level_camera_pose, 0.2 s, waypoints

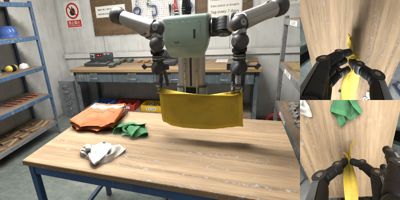R 26 361 1222, 0 100 0, 32 0 95, 2, tips 0 -13 144, 23 78 145, 0 7 143, -23 78 145. L 401 362 1086, 0 100 0, -35 0 -94, 2, tips 0 6 142, 23 -5 144, 0 -13 147, -23 -4 144. Base. Camera 1449, -3 33 94, 100 8 0
R507590555500600500532500595002t500500500i500500500m500500500r500500500 L600591521500600500465500406002t500500500i500500500m500500500r500500500 B500500500

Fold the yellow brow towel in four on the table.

R506589554500600500533500594000t500514494m500485493 L600589521499600500467500406000t500490495i500501499m500512496r500501499
